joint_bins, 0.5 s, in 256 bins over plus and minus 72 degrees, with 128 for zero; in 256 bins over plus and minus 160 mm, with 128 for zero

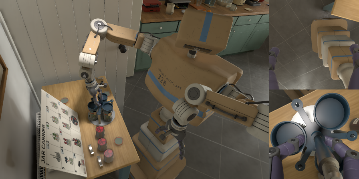R joints 110 41 -127 98 -60 28 100, 358 -289 130, -21 22 -95, 70 72 1, 29, tips 0 -24 145, 0 22 146. L joints 132 28 -107 129 -70 30 -80, 295 195 273, 0 0 -100, -1 -100 0, 126, tips 0 75 146, 0 -74 147. Torso joints 532. Base. Camera 699 348 955, -50 -51 -70, -78 62 10

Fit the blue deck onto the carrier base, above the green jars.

130 128 129 129 126 130 128 140 128 115 128 128 149 128 128 128 128 128 128 128 128 255 128 128 128 128 128 128 128 128 128 128
